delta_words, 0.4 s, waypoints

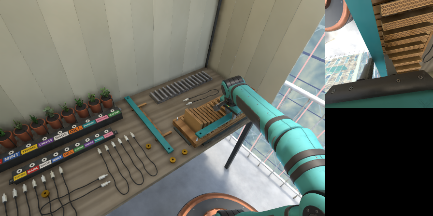R 372 705 673, 26 95 18, -58 0 81, 30. Base. Camera 805, 2 70 71, 100 -3 0

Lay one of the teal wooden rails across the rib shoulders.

R down 6 tipaway 0 close 30 B500499500
